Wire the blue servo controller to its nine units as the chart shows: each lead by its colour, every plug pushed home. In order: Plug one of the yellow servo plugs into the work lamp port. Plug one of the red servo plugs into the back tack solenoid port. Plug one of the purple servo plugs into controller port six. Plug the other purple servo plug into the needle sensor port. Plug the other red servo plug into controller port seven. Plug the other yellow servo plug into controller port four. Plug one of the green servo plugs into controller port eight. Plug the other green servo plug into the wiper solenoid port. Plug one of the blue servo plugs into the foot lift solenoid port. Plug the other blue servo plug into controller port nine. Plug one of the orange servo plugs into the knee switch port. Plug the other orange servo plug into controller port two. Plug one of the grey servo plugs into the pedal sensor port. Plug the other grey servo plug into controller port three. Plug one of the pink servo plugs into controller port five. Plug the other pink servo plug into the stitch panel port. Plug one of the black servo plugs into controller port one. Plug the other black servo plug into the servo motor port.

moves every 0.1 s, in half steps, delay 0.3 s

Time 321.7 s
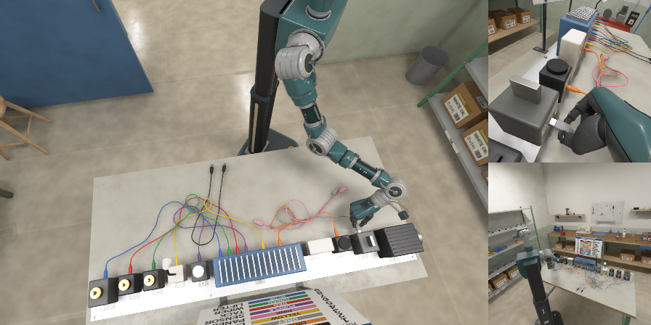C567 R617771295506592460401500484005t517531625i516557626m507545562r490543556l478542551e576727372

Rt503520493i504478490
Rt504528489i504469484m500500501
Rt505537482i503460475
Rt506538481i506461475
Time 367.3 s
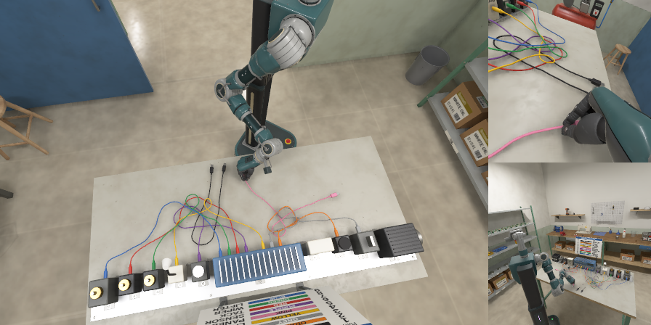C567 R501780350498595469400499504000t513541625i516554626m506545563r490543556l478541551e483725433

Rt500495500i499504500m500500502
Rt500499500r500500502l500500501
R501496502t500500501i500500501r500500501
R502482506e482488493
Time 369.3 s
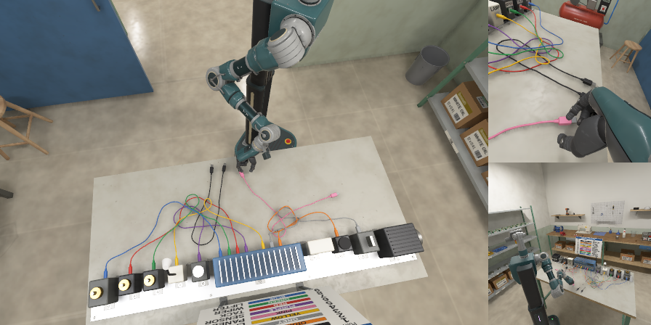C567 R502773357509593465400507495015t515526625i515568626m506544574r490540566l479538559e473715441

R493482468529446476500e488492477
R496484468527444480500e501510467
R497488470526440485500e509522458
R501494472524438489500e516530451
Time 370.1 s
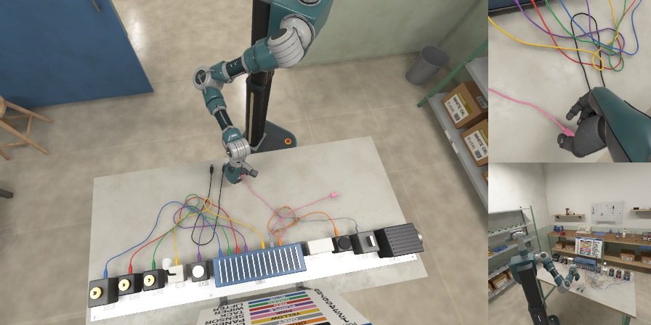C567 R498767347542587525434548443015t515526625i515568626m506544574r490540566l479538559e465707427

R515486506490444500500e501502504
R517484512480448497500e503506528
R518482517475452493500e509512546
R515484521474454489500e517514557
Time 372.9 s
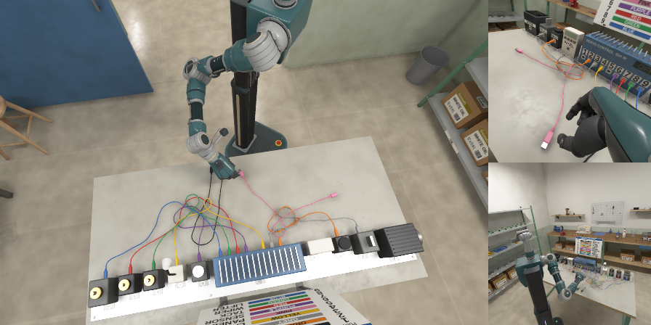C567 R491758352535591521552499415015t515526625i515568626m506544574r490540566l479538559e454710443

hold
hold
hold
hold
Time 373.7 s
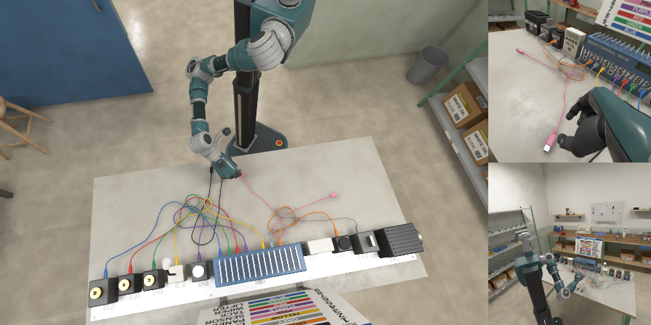C567 R492758352535591521552499415015t515526625i515568626m506544574r490540566l479538559e454710443

R515508496510464527500e477494432
R518510497508454531500e499520428
R519512496504446532500e507524425
R519514496501442529500e496504424
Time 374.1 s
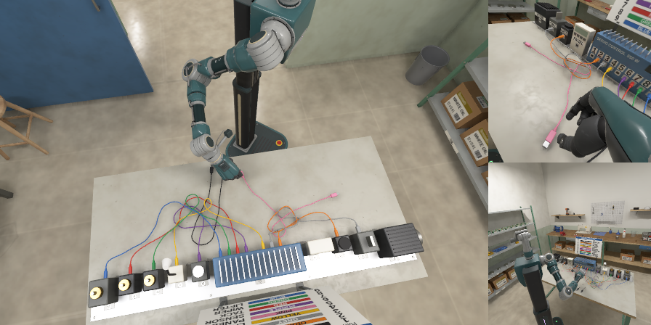C567 R492759352525593527561507421015t515526625i515568626m506544574r490540566l479538559e451708437

R517514500501440524500e484486425
R516516501499438516500
R513516500500438503500
R512516499503440490500
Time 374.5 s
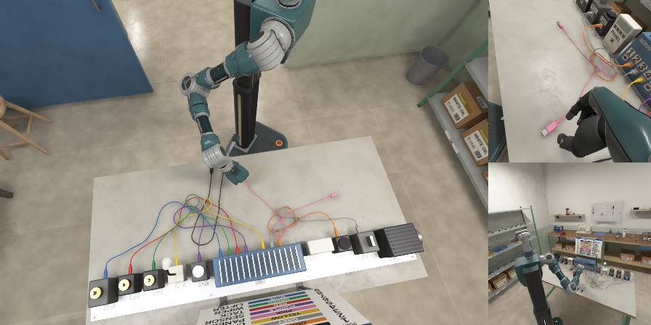C567 R494762351493594534582525448015t515526625i515568626m506544574r490540566l479538559e450710422

R510516500508444484500
R509514498513448478500
R508514497518452477500
R506512495521458477500
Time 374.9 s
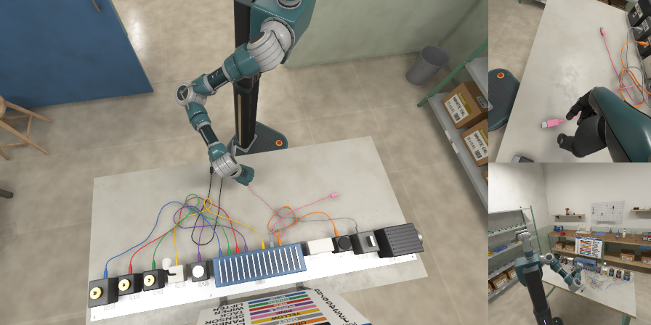C567 R496765351475593527595528488015t515526625i515568626m506544574r490540566l479538559e448707410

R506512495520464480500e517496435
R506520498518472484500e517496442
R504528499514478489500
R503532500508488494500
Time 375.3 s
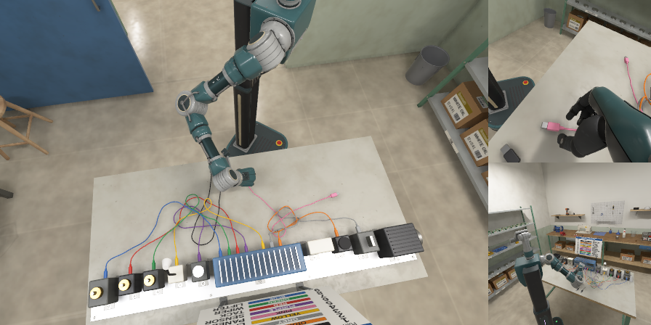C567 R497768350481593530596512525015t515526625i515568626m506544574r490540566l479538559e450707398

R501528502
R501518502
R501506502500500500500
hold
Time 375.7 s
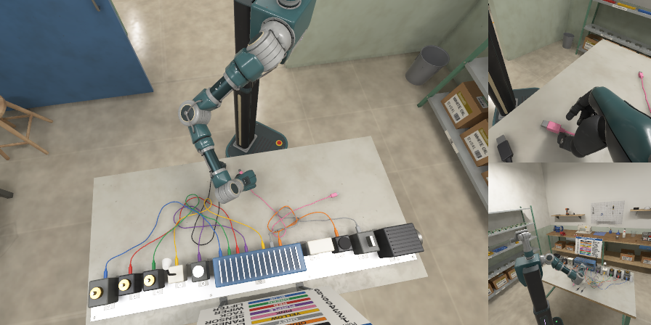C567 R498773350484592537591500541015t515526625i515568626m506544574r490540566l479538559e453707389

hold
R500502510500498500500
R500508517501496502500
R499510523500494503500
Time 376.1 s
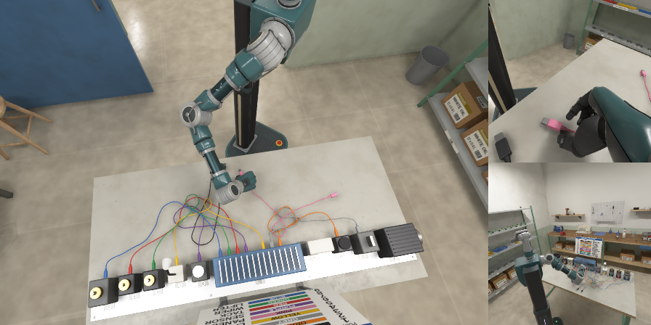C567 R498776350484591537591500541015t515526625i515568626m506544574r490540566l479538559e454708389

R500510520498494501500
R500514513
R499518506500498500500
R501516502
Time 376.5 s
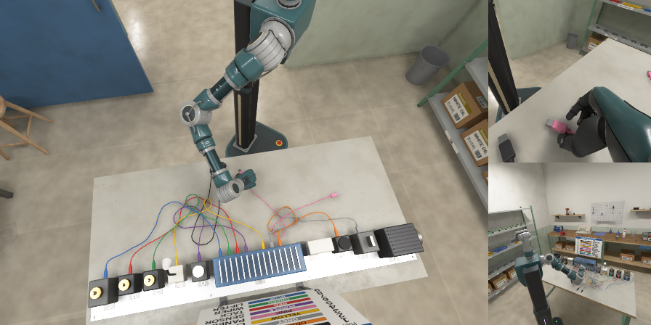C567 R498777353482591536590501544015t515526625i515568626m506544574r490540566l479538559e454708390

R503512500
hold
R501504502
Rt499504500i500496500
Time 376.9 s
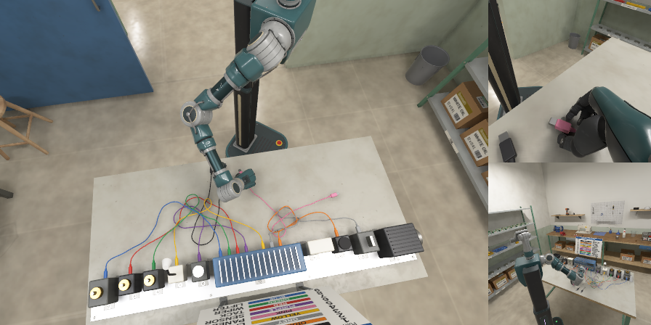C567 R497781354481591536589500545015t515526625i515568626m506544574r490540566l479538559e454709391

Rt499507500i500494500
Ri500493499
R500506503t499508499i501492499
Rt498509499i500494500
Ri500496500
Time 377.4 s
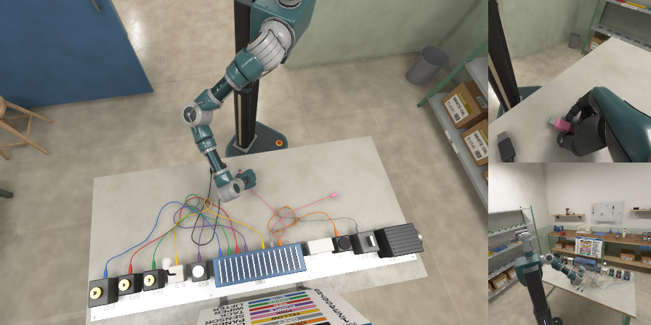C567 R498781354481591536589501545013t516527625i515566626m506544574r490540566l479538559e455709390

Rt498505499i500499500
Rt499512496i501492497m500500499r500500499l500501499
Rt500519493i503485494m500500497r500500497l501501498
Rt500524491i503481492l501501497
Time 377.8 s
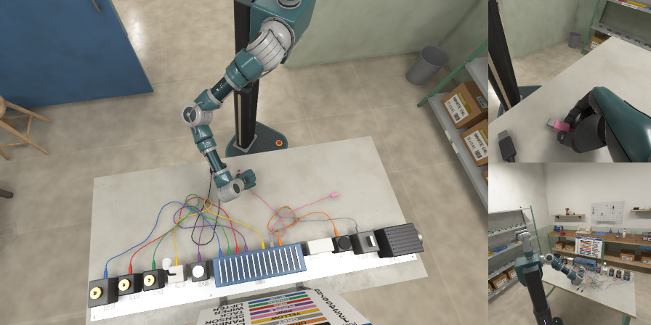C567 R497781354481591536589501545006t517530626i516559626m506544574r490540566l479538559e454709390

R504504505m500500497r500500497
Rm500500497r500500497l500500498
Rm500500497r500500497l500500498
Rm500500497r500500497l500501498
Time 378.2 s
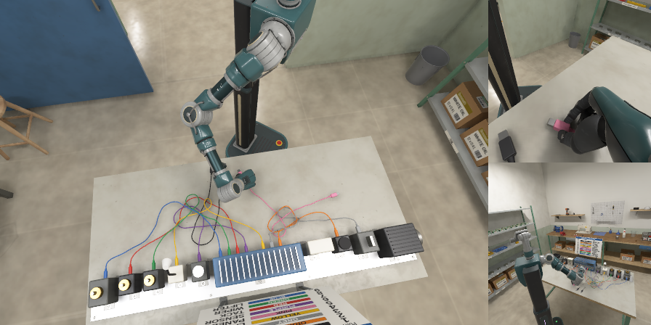C567 R497781354481591536589501545004t517532625i516557625m506544572r490540564l479539557e454709390

hold
Rm500500497r500501497l500501498
R502498503
R502488503m500500497l500501498
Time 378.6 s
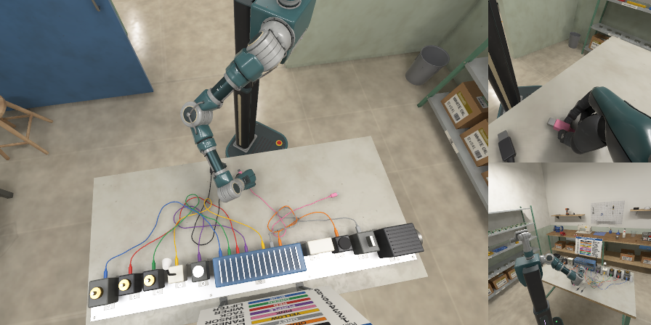C567 R497781354481591536589501545004t517532625i516557625m507544568r490540560l479540554e454709391

R501470502500502500500t500519494i503484494m500500497r500501499
R502454499498506501500t500513496i502490496r500501499l500501499
R503452490490518507500t500511497i502491497m500501498
R504460485484530512500r499501499
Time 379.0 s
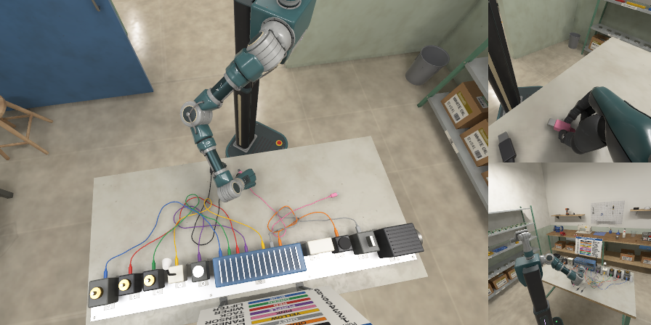C567 R497779354481591536589501545004t516532625i516558625m507544565r490541557l478541552e454709391

R505470479480538517500t500510497
R507478475479542518500r500501499
R508486474481542522500
R508488474482542523500
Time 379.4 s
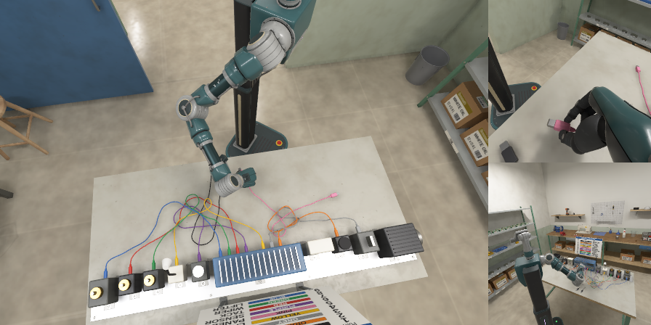C567 R498771351481593532595509530005t516532625i516559625m507545563r490542556l478542551e450706395

R509488471485542524500
R509488471488544521500t502510498
R509488468490544520500
R509486468493544520500
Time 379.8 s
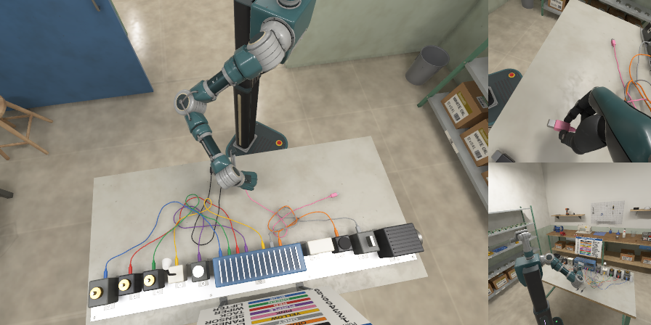C567 R499768345475593526596527498005t515532625i516559625m507545563r490543556l478542551e448705400

R508486467495544521500
R506486468497544520500
R506486468499546518500
R508484467502546516500
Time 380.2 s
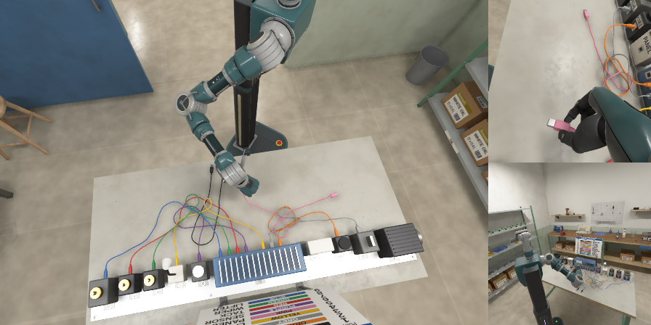C567 R500765339470591529586539467005t516532625i517559625m507545563r490543556l478542551e449706399

R507486465504548515500
R504488465504548515500
R504490465504548512500
R504492465503550508500
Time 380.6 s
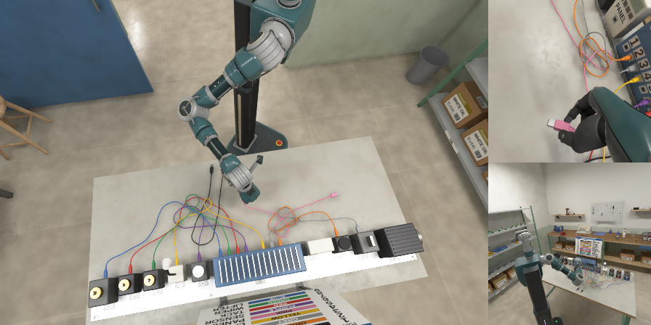C567 R501762332470587540565549442005t516532625i517559625m507545563r490543556l478542551e451707393

R502494466502552503500
R501496467501552502500
R501500467500554500500
R501504467496554498500
